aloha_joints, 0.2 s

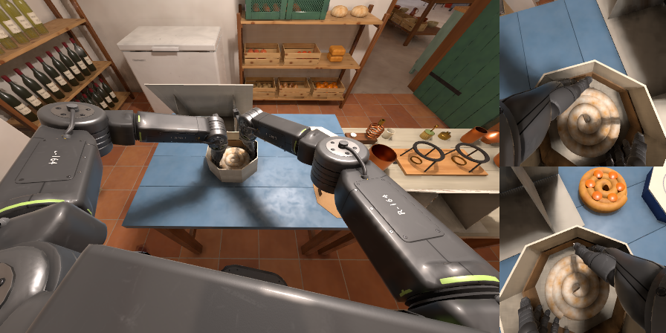R joints 76 -11 -98 41 -95 61 -71, 578 160 66, -22 66 -72, 56 -51 -65, 32, tips 58 73 72, 28 114 88, 5 123 93, -18 116 88, -40 96 77. L joints 85 43 -110 98 -114 64 8, 561 187 66, 53 -45 -72, 27 -71 65, 32, tips 58 -74 73, 28 -114 88, 5 -122 92, -18 -115 89, -40 -97 77. Torso joints 758. Base. Camera 127 16 599, 58 11 -81, 18 -98 0
[1.490, 0.749, -1.921, 1.717, -1.993, 1.114, 0.137, 0.39, 0.058, -0.074, 0.073, 0.028, -0.114, 0.088, 0.005, -0.122, 0.092, -0.018, -0.115, 0.089, -0.040, -0.097, 0.077, 1.332, -0.188, -1.705, 0.720, -1.666, 1.058, -1.246, 0.40, 0.058, 0.073, 0.072, 0.028, 0.114, 0.088, 0.005, 0.123, 0.093, -0.018, 0.116, 0.088, -0.040, 0.096, 0.077, 0.758, 0.000, 0.000, 0.000]

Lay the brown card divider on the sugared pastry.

[1.557, 0.778, -1.889, 1.769, -1.936, 1.182, 0.116, 0.40, 0.058, -0.074, 0.073, 0.028, -0.114, 0.088, 0.005, -0.122, 0.092, -0.018, -0.115, 0.089, -0.040, -0.097, 0.077, 1.404, -0.148, -1.685, 0.820, -1.651, 1.115, -1.194, 0.40, 0.058, 0.074, 0.073, 0.028, 0.114, 0.088, 0.005, 0.123, 0.092, -0.019, 0.116, 0.088, -0.040, 0.096, 0.077, 0.759, 0.000, 0.000, 0.000]
